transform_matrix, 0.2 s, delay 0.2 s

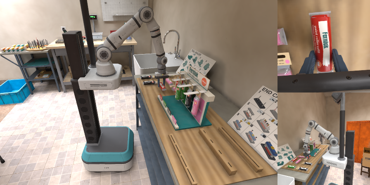R 520 66 862, 3 -11 -99, -98 -18 -1, 36. Base. Camera 316 -1125 1491, 0 86 -51, 100 -1 -1
matrix: 0.176 -0.984 0.029 0.520 -0.978 -0.178 -0.105 0.066 0.109 -0.009 -0.994 0.862; gripper: 0.036
base: 0.000 0.000 0.000

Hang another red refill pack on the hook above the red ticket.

matrix: -0.037 -0.988 0.148 0.523 -0.997 0.027 -0.071 0.055 0.067 -0.150 -0.986 0.903; gripper: 0.032
base: 0.000 0.000 0.001
